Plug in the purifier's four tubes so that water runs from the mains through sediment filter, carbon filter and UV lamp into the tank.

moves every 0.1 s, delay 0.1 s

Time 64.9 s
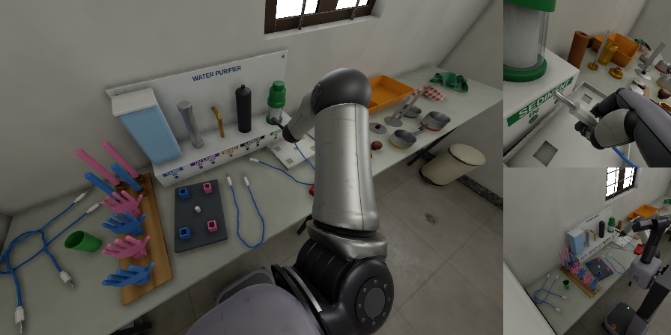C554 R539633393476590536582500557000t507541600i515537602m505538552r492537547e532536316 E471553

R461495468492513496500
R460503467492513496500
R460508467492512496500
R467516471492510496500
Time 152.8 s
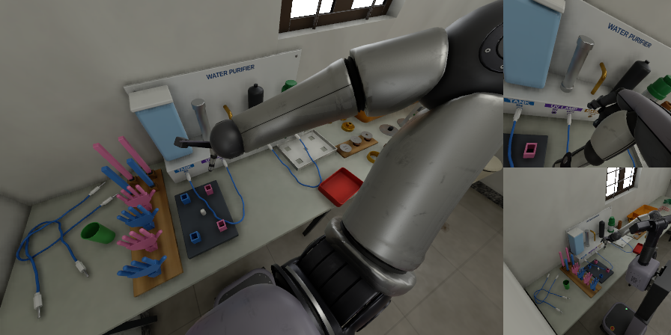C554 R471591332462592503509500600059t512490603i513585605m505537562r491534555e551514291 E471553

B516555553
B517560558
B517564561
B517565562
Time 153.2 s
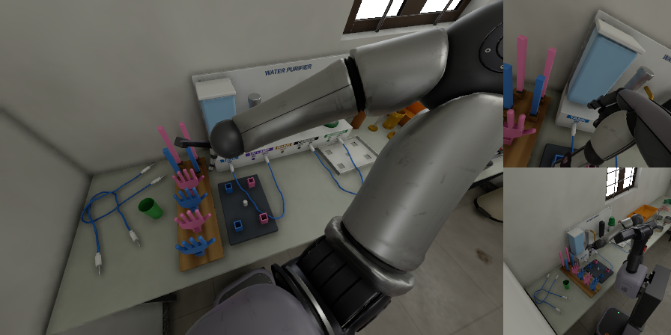C554 R471591333462593503509500600059t512490603i513585605m505537562r491534555e555515291 E471553

B517564562
B517561559
B516556554
B514549548
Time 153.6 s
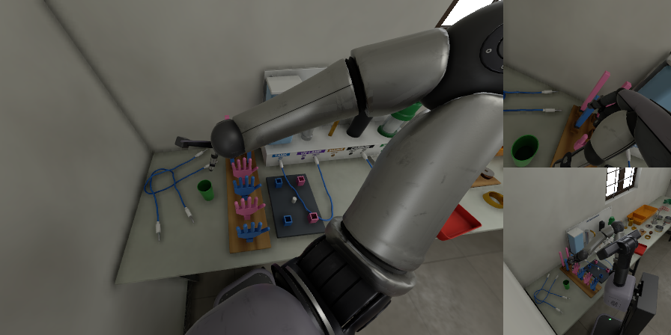C553 R472591333463593503509500600059t512490603i513586605m505537562r491534555e556515291 E471553

B511540540
B509531530
B506520519
B503509509
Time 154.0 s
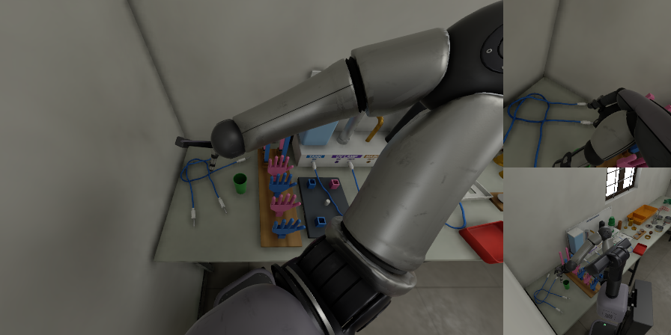C553 R472591333463593504509500600059t512490603i513586605m505537562r491534555e553515292 E471553

hold
hold
hold
hold
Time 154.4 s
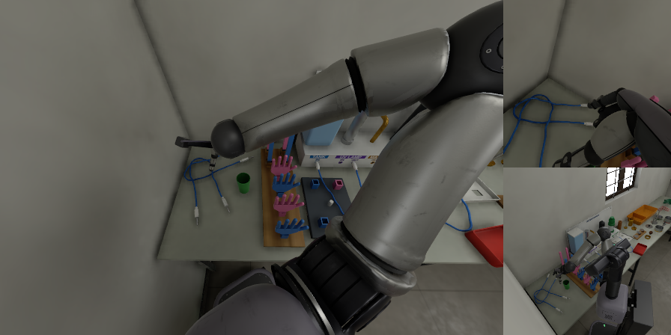C553 R472591333462593503509500600059t512490603i513586605m505537562r491534555e550515292 E471553

hold
hold
E503500
E520500
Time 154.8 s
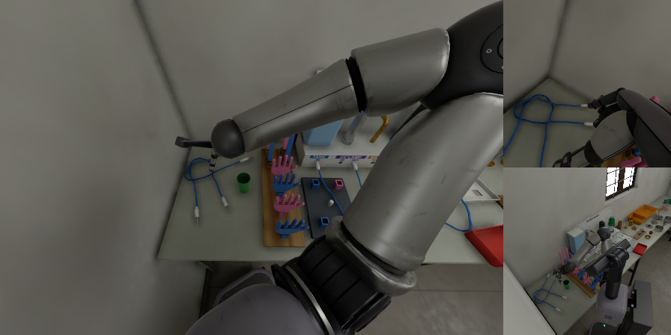C553 R472591333463593503509500600059t512490603i513586605m505537562r491534555e551515292 E471553

E546500
E567500
E568500
E548500
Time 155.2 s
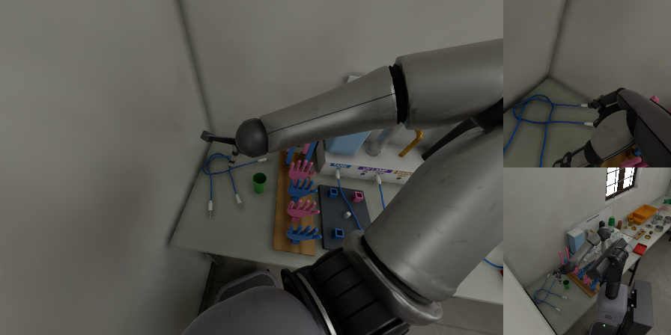C553 R491591336464593510527500596059t512490603i513587605m505537562r491534555e561515281 E482553

hold
hold
hold
hold
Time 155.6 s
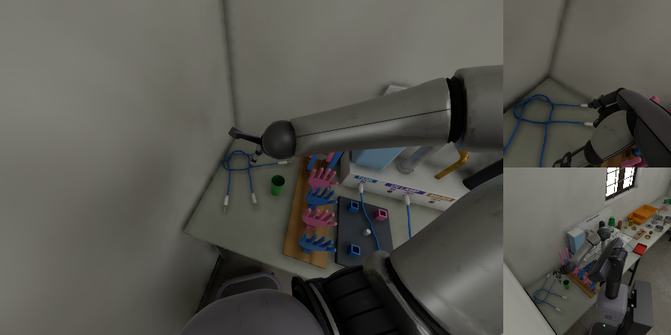C553 R504591336465593515539500592059t512490603i513587605m505537562r491534555e566515273 E489553

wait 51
R498503503500499500500t500508500i499493500e501504506
R497507509500498500500t501513497i500488494e502508513
R495515519500496499500t500517490i500488492e501515525
R493523529500494499500t500514488i500489487e496518532
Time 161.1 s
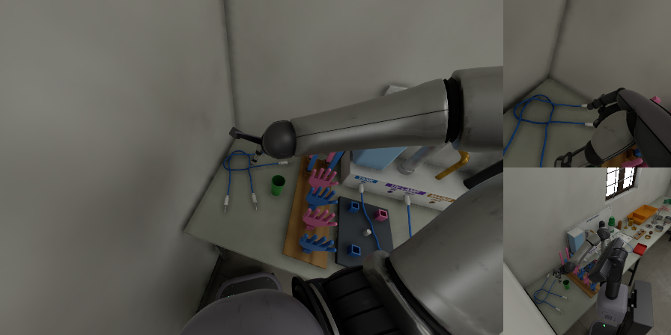C553 R504592337465593514538500592049t513496603i512580605m505537562r491534555e567516275 E489553

R491531538500492498500t500511490i500490491e489520537
R490536544500491498500t501511495i501490495
R489539547500491498500t501510498i501490498
R489540548499491499500t501512500i501489500
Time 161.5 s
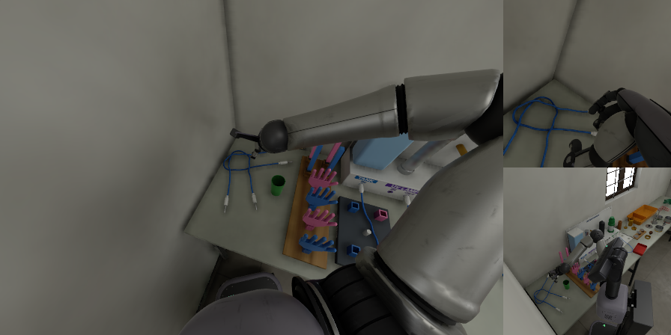C553 R501601348466593511531500595026t513512591i513566592m505537562r491534555e564522286 E489553

R488539546500491499500t500506498i501493497m500500499r500500499
R488538544500492498500t500497500i501498500m501500500r501500500
R488536541500493498500t500502500i500498500
R488534539500495498500t500504498i501490497m500500499r500500499
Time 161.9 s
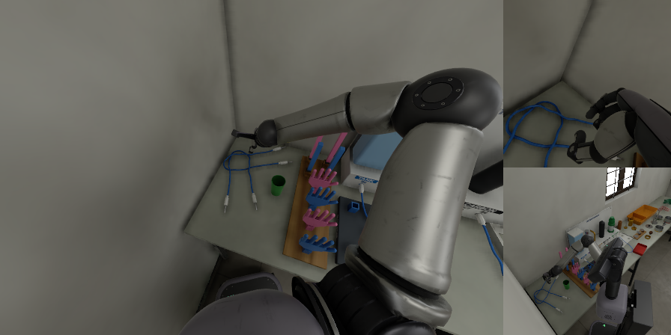C553 R498614364467594507521500598012t514521590i515556590m505537562r492534555e556531298 E489553

R487533536500496498500t501500500i500498501m499500500r499500500
R487532534t501502500i500500501
R487532533501497499500t501511497i501492497m500500499r500500499
R487531533501497499500t500502500i500502500m500500501r500500501
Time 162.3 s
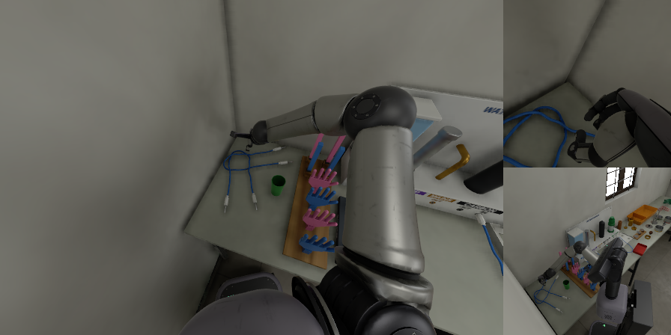C553 R494626377469595504516501599010t514522590i515553591m505537562r491534555e546541307 E489553

R487530533500497498500
R488528531500498498500t500495502r500500501
R490523525
R493517517501499499500
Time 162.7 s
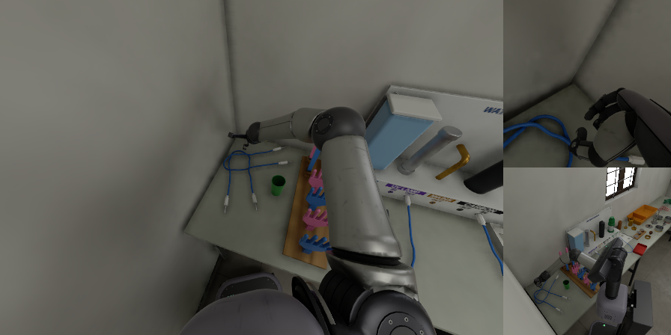C554 R490637388470595503512501599007t514525590i515554591m505537563r491534556e538553312 E489553

R496509509
hold
hold
hold
